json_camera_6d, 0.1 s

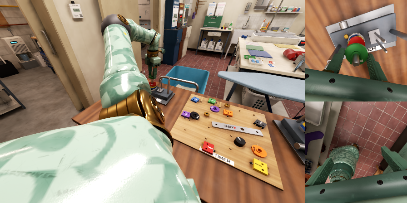R 389 436 -66, 0 78 62, 12 62 -78, 110. L -1 -173 742, -1 78 62, 48 55 -69, 50. Base. Head 83 38. Camera 475, 0 -78 -62
{"right": {"position": [0.389, 0.436, -0.066], "rotation": [0.993, -0.074, 0.093, 0.119, 0.617, -0.778], "gripper": 0.110}, "left": {"position": [-0.001, -0.173, 0.742], "rotation": [0.878, -0.289, 0.382, 0.478, 0.549, -0.686], "gripper": 0.050}, "base": [0.000, 0.000, 0.000], "head": [1.452, 0.670]}

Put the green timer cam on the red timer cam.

{"right": {"position": [0.389, 0.436, -0.066], "rotation": [0.993, -0.074, 0.093, 0.119, 0.617, -0.778], "gripper": 0.110}, "left": {"position": [-0.001, -0.148, 0.761], "rotation": [0.878, -0.290, 0.381, 0.479, 0.549, -0.685], "gripper": 0.047}, "base": [0.000, 0.000, 0.000], "head": [1.451, 0.670]}
